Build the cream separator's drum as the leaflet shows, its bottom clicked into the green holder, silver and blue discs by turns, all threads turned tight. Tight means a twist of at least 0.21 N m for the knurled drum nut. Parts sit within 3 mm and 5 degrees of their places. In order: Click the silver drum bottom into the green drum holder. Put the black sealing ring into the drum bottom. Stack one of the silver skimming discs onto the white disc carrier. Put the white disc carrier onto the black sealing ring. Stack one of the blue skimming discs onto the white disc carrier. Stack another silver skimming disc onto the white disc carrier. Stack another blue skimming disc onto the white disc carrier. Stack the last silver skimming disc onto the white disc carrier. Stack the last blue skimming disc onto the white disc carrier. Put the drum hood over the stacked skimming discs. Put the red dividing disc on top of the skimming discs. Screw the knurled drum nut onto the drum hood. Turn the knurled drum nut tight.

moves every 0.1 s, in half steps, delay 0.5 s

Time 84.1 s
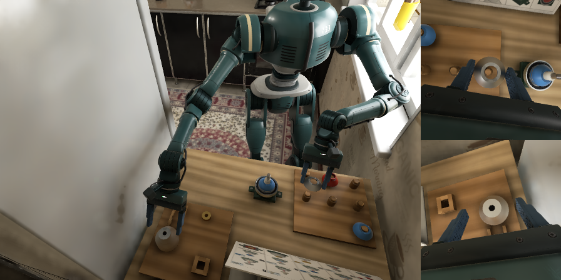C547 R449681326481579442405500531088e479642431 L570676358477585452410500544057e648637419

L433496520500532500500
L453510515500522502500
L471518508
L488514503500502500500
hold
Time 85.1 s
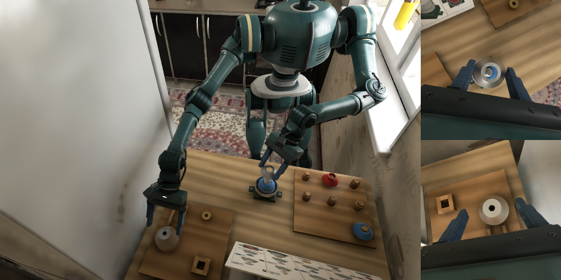C547 R449682326481579442405500531088e479642431 L536671368456585470444500583057e627632417

L500556500
L500550500
L500540500
L500530500
L500524500
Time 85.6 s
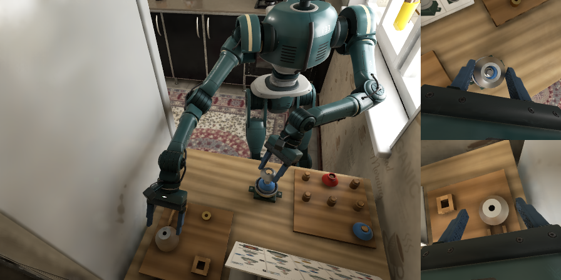C547 R449682326481579442405500531088e479642431 L536676368456585470444500583057e627634418

L500516500
L500508500500500500513
hold
L500500500
hold
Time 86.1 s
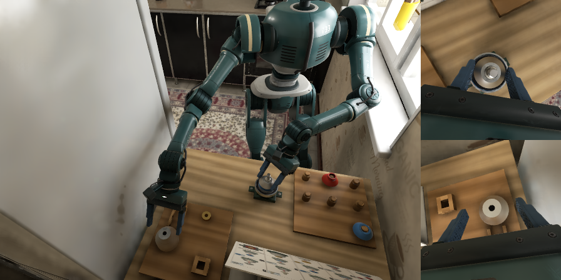C547 R449681326481579442405500531088e479642431 L536687368456585470444500583057e626639420

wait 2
L504482502
L512464507
L531450510498496502500
L552448507498490502500
L565464488500478500500
